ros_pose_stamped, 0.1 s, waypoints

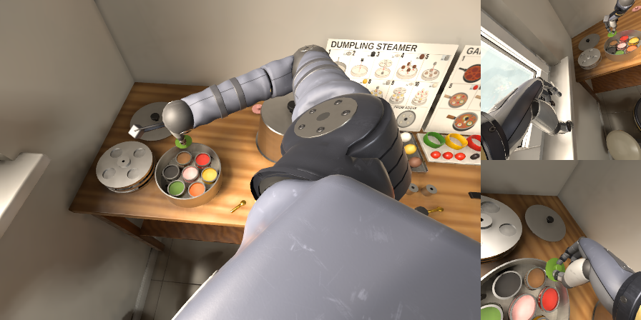R 482 -307 977, 0 0 -100, 82 -57 0, 4, tips 16 32 124, 16 59 125, 7 45 63, -10 42 56, -22 41 51. L 420 261 1255, 0 0 -100, -77 63 0, 40, tips 15 -9 124, 15 -84 126, 6 -44 74, -10 -40 66, -21 -39 59. Base. Head -56 58. Camera 89 -57 1528, 30 -44 -85, -83 -56 0
right_pose: {position: {x: 0.4816, y: -0.3068, z: 0.9766}, orientation: {x: 0.886, y: 0.464, z: 0.000, w: 0.002}}
right_gripper: {position: 0.0043}
right_thumb: {thumb_x: 0.0156, thumb_y: 0.0324, thumb_z: 0.1240}
right_index: {index_x: 0.0164, index_y: 0.0588, index_z: 0.1253}
right_middle: {middle_x: 0.0067, middle_y: 0.0447, middle_z: 0.0628}
right_ring: {ring_x: -0.0099, ring_y: 0.0418, ring_z: 0.0562}
right_little: {little_x: -0.0216, little_y: 0.0414, little_z: 0.0513}
left_pose: {position: {x: 0.4201, y: 0.2606, z: 1.2553}, orientation: {x: -0.427, y: 0.904, z: 0.002, w: 0.000}}
left_gripper: {position: 0.0396}
left_thumb: {thumb_x: 0.0153, thumb_y: -0.0093, thumb_z: 0.1243}
left_index: {index_x: 0.0154, index_y: -0.0843, index_z: 0.1255}
left_middle: {middle_x: 0.0062, middle_y: -0.0435, middle_z: 0.0742}
left_ring: {ring_x: -0.0098, ring_y: -0.0402, ring_z: 0.0658}
left_little: {little_x: -0.0213, little_y: -0.0394, little_z: 0.0593}
base: {forward: 0.0000, left: 0.0000, turn_left: 0.000}
head: {pan: -0.976, tilt: 1.013}

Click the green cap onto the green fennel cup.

right_pose: {position: {x: 0.4443, y: -0.2345, z: 0.9730}, orientation: {x: 0.876, y: 0.482, z: -0.001, w: 0.002}}
right_gripper: {position: 0.0000}
right_thumb: {thumb_x: 0.0170, thumb_y: 0.0481, thumb_z: 0.1189}
right_index: {index_x: 0.0188, index_y: 0.0439, index_z: 0.1200}
right_middle: {middle_x: 0.0067, middle_y: 0.0448, middle_z: 0.0628}
right_ring: {ring_x: -0.0104, ring_y: 0.0413, ring_z: 0.0566}
right_little: {little_x: -0.0212, little_y: 0.0413, little_z: 0.0513}
left_pose: {position: {x: 0.4202, y: 0.2608, z: 1.2552}, orientation: {x: -0.427, y: 0.904, z: 0.003, w: 0.001}}
left_thumb: {thumb_x: 0.0153, thumb_y: -0.0095, thumb_z: 0.1243}
left_index: {index_x: 0.0154, index_y: -0.0838, index_z: 0.1255}
left_middle: {middle_x: 0.0062, middle_y: -0.0435, middle_z: 0.0743}
left_ring: {ring_x: -0.0099, ring_y: -0.0401, ring_z: 0.0654}
left_little: {little_x: -0.0211, little_y: -0.0394, little_z: 0.0593}
base: {forward: -0.0002, left: 0.0000, turn_left: 0.000}
head: {pan: -0.965, tilt: 1.009}
